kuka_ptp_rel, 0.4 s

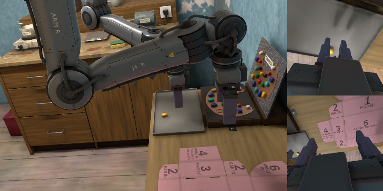R joints -10 4 -15 115 5 -104 10, 358 -173 201, 0 0 -100, 0 -100 0, 94. L joints -20 12 -34 103 9 -80 31, 237 105 63, 0 0 -100, 7 -100 0, 24. Torso joints 727. Base. Camera 247 -813 609, -13 87 -48, 99 7 -13

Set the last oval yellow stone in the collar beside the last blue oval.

L: PTP_REL {A1 -3.34, A2 4.11, A3 -4.74, A4 0.42, A5 1.34, A6 4.30, A7 6.83}
